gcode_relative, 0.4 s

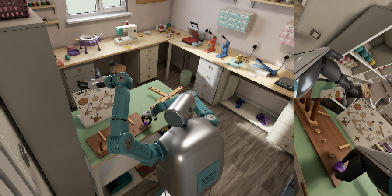R 519 5 44, 0 0 -100, 86 51 0, 18, tips 15 23 124, 15 69 125, 6 43 67. L 476 414 630, 100 5 -7, 7 -94 34, 96, tips 15 12 123, 21 -106 124, 4 -106 125. Base. Camera -365 627 1120, 65 -46 -60, -55 -83 3

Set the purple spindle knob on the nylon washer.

T1 G91 G1 X12.2 Y-31.7 Z50.3 A0.1 B0.0 C-4.0 S3.1
T1 M100 (middle) 0.1 0.1 -3.8
